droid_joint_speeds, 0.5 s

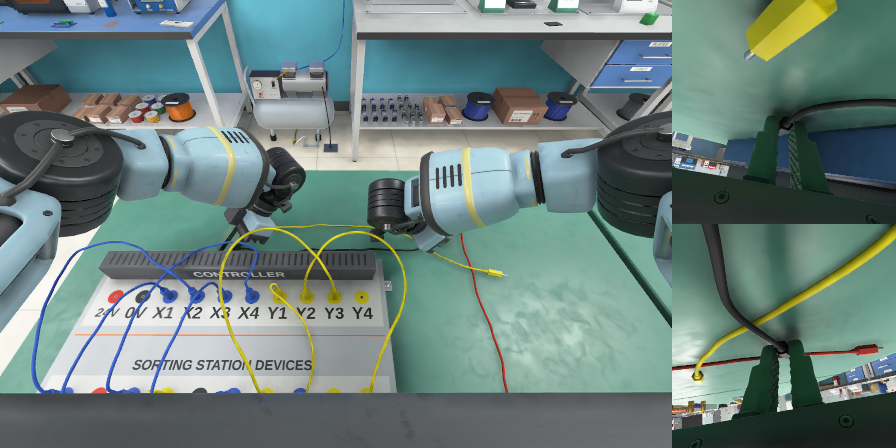R joints 111 16 -123 87 -114 97 -31, 533 -233 867, 21 -69 -69, 95 30 0, 11. L joints 110 9 -128 63 -78 103 -7, 493 230 866, -39 62 -68, -84 -54 -1, 11. Torso joints 454. Base. Head 0 51. Camera 161 0 1364, 63 0 -78, 0 -100 0

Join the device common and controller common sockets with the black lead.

[0.20, 0.16, 0.25, 0.22, 0.24, 0.07, 0.09, 1.00, 0.36, 0.26, 0.16, 0.46, 0.14, -0.08, 0.08, 1.00, 0.000, 0.000, 0.000, 0.000, 0.00, 0.00]
